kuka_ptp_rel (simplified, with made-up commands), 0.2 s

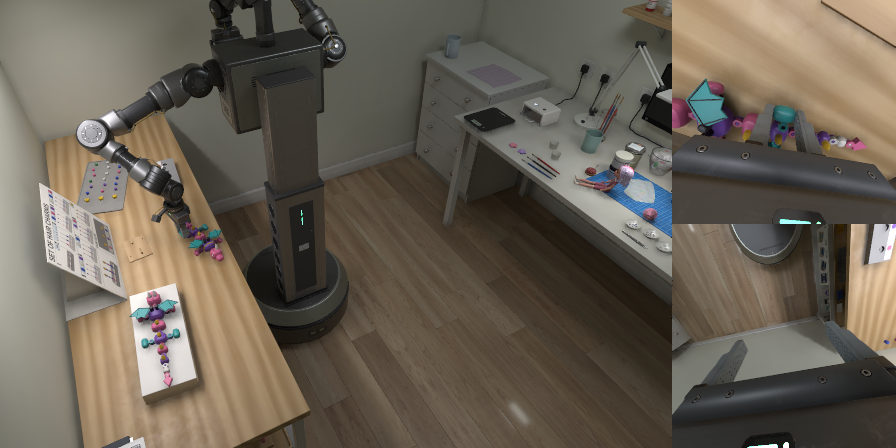R joints 141 -11 -129 98 -33 43 -156, 456 34 417, 0 0 -100, 0 100 0, 110. L joints -13 78 -125 122 59 -32 -15, -100 457 38, 0 0 -100, 96 27 0, 29. Torso joints 826. Base. Camera -1542 542 1299, 65 -33 -68, -46 -89 0

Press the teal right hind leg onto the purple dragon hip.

R: PTP_REL {A1 -0.13, A2 -0.01, A3 -0.05, A4 0.07, A5 0.03, A6 -0.19, A7 0.02}
L: PTP_REL {A1 -1.80, A2 -0.64, A3 3.66, A4 -1.85, A5 -2.54, A6 -0.23, A7 1.72}
L: GRIP(0.3)
SET_torso({t1 1.3})
